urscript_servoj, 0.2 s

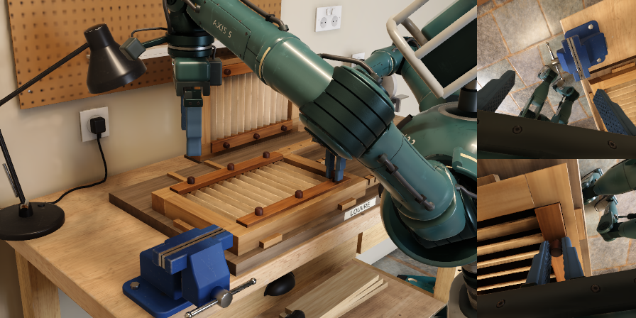R joints 129 60 -117 138 -71 82 7, 295 -211 103, 0 0 -100, -91 42 0, 16. L joints 152 46 -125 81 127 -109 59, 420 318 347, 0 0 -100, 50 -87 0, 110. Torso joints 353. Base. Camera 62 1058 621, 33 -87 -36, -93 -36 2
servoj([2.2507, 1.0472, -2.0368, 2.4116, -1.2461, 1.4304, 0.1230]) # right
rq_move(217) # right
servoj([2.6470, 0.7967, -2.1800, 1.4210, 2.2183, -1.9094, 1.0298]) # left
rq_move(0) # left
set_torso([0.353])
set_base([0.000, 0.000, 0.0000])

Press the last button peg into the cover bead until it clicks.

servoj([2.2452, 1.0452, -2.0568, 2.4165, -1.2656, 1.4130, 0.1252]) # right
rq_move(255) # right
servoj([2.6461, 0.7937, -2.1795, 1.4162, 2.2190, -1.9112, 1.0281]) # left
set_torso([0.352])
set_base([0.000, 0.000, 0.0001])
